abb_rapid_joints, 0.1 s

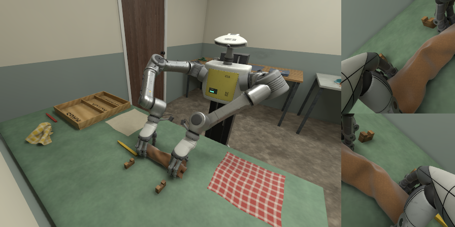R joints 99 40 -111 66 -93 38 -128, 789 -116 838, 0 0 -100, 100 8 0, 78, tips 11 3 134, 24 97 136, 7 97 135, -11 97 131. L joints 102 37 -119 88 62 -37 88, 786 67 838, 0 0 -100, -99 13 0, 98, tips 9 6 134, 25 -106 137, 7 -111 135, -11 -110 131. Torso joints 605. Base. Camera 1235 318 1410, -72 -49 -50, -58 82 3
T_ROB_R: MoveAbsJ [98.5,40.1,-111.0,66.4,-92.7,37.8,-128.4], vmax, fine, tool0;
T_ROB_R: g_MoveTo 77.6;
T_ROB_R: Set_thumb [10.8,3.2,134.4];
T_ROB_R: Set_index [24.4,97.4,135.8];
T_ROB_R: Set_middle [6.7,96.5,135.5];
T_ROB_R: Set_ring [-11.5,96.9,131.3];
T_ROB_L: MoveAbsJ [101.6,36.5,-118.8,87.8,62.1,-36.7,88.5], vmax, fine, tool0;
T_ROB_L: g_MoveTo 98.3;
T_ROB_L: Set_thumb [9.4,5.6,134.4];
T_ROB_L: Set_index [24.8,-106.4,136.7];
T_ROB_L: Set_middle [6.8,-111.4,135.5];
T_ROB_L: Set_ring [-11.4,-109.8,131.5];
Set_torso [604.9];
Set_base [0.0,0.0,0.0];

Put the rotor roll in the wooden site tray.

T_ROB_R: MoveAbsJ [98.4,40.1,-110.9,66.1,-92.5,37.8,-128.7], vmax, fine, tool0;
T_ROB_R: g_MoveTo 73.0;
T_ROB_R: Set_thumb [10.8,5.0,134.4];
T_ROB_R: Set_index [24.4,95.0,135.8];
T_ROB_R: Set_middle [6.7,93.1,135.5];
T_ROB_R: Set_ring [-11.5,94.5,131.3];
T_ROB_L: MoveAbsJ [101.5,36.5,-118.8,87.5,62.2,-36.6,88.2], vmax, fine, tool0;
T_ROB_L: g_MoveTo 93.8;
T_ROB_L: Set_thumb [9.7,4.2,134.0];
T_ROB_L: Set_index [25.0,-107.9,135.9];
T_ROB_L: Set_middle [6.9,-107.5,135.5];
T_ROB_L: Set_ring [-11.4,-105.0,131.4];
Set_base [0.0,0.1,0.0];
